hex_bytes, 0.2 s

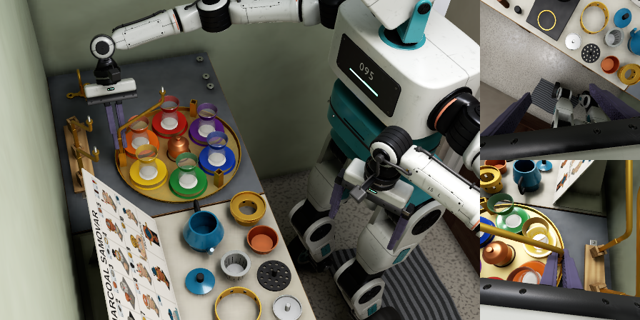R -255 1257 1107, 16 82 -54, -96 0 -29, 9. L 318 1094 750, 0 100 0, -83 0 55, 128. Base. Camera 1352, 4 76 65, 100 -5 0

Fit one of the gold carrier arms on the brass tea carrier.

800800800800800800CF5800800800800800800000800800800
